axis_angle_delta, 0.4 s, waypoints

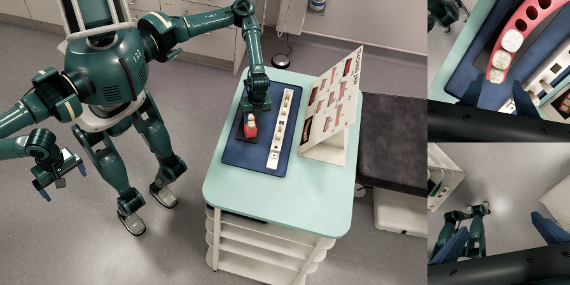R 297 -358 1113, 0 0 -100, 0 -100 0, 110. L 423 347 931, -1 0 -100, 59 81 0, 49. Base. Camera 1002 -447 2122, -41 41 -81, 69 72 1

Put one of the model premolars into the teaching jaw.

right position: 0.0 0.0 0.0
left position: 8.3 4.3 0.0; rotation: -0.01 -0.01 -1.00 20.1
base: 0.0 0.0 0.0
